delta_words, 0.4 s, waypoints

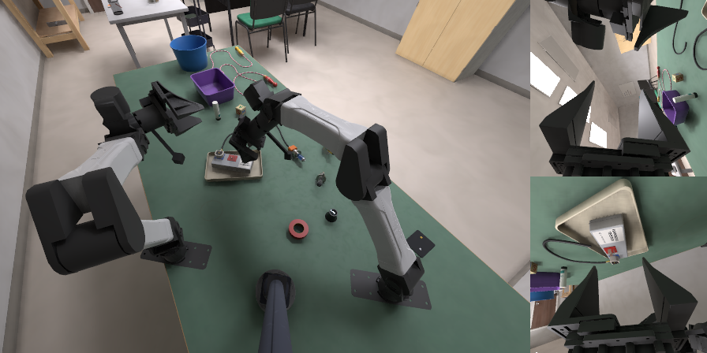R -58 536 496, -62 78 13, -19 1 -98, 74. L -185 376 490, 75 2 66, -35 86 38, 75. Camera 1436, 0 81 59, 100 0 0

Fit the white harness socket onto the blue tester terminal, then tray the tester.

R right 44 up 44 near 28 tipaway 1 tipleft 1 L right 0
